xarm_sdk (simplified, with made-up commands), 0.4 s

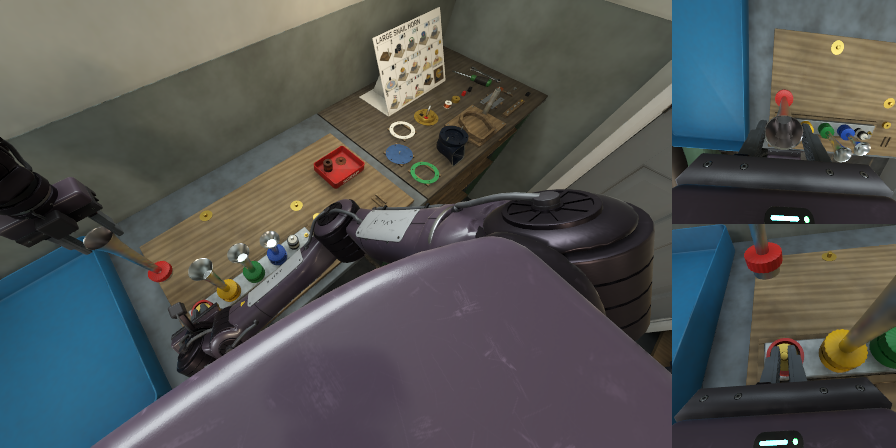R 414 185 68, 72 10 -69, 14 -99 0, 10. L 544 223 314, -1 0 -100, 15 -99 0, 49. Camera 113 -34 751, 41 -28 -87, -55 -83 0
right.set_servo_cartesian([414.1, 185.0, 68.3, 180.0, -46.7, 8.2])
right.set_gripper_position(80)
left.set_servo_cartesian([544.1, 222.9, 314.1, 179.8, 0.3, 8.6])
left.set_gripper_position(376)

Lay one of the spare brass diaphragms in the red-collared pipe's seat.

right.set_servo_cartesian([415.9, 185.5, 64.2, 179.9, -40.3, 8.2])
right.set_gripper_position(4)
left.set_servo_cartesian([543.5, 222.9, 314.7, 179.9, 0.3, 8.6])
left.set_gripper_position(303)
